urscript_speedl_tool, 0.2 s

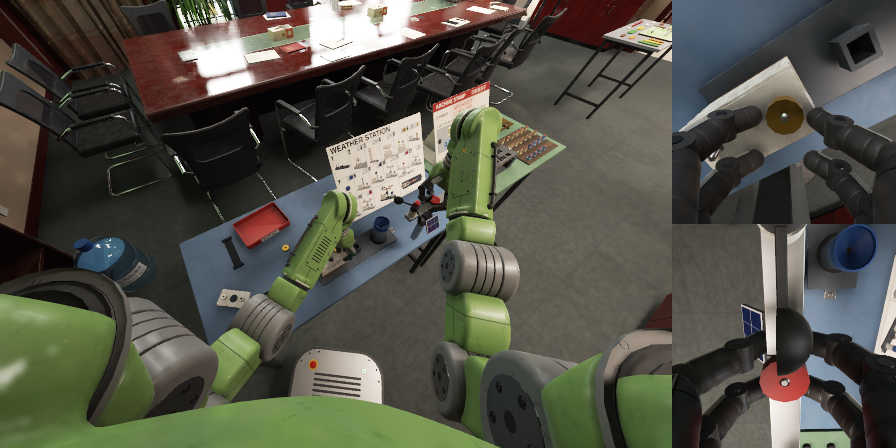R 298 534 442, 0 100 0, -55 0 84, 16, tips 19 -15 146, 18 17 145, -18 16 145, -18 -16 145. L 6 691 348, 0 100 0, 100 0 2, 31, tips 18 23 147, 18 -24 147, -18 -23 147, -18 23 147. Base. Camera 808, 0 83 56, 100 0 0

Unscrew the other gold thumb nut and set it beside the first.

speedl(in_tool([0.000, 0.000, 0.000, 0.00, 0.00, 0.00]), a=5) # right
rq_move(251) # right
set_thumb([0.000, 0.000, 0.000]) # right
set_index([0.000, 0.000, 0.000]) # right
set_middle([0.000, 0.000, 0.000]) # right
set_ring([0.000, 0.000, 0.000]) # right
speedl(in_tool([0.011, -0.038, -0.001, 0.01, 0.00, 2.20]), a=5) # left
rq_move(193) # left
set_thumb([0.000, 0.000, 0.000]) # left
set_index([0.000, 0.000, 0.000]) # left
set_middle([0.000, 0.000, 0.000]) # left
set_ring([0.000, 0.000, 0.000]) # left
set_base([0.000, 0.000, 0.00])
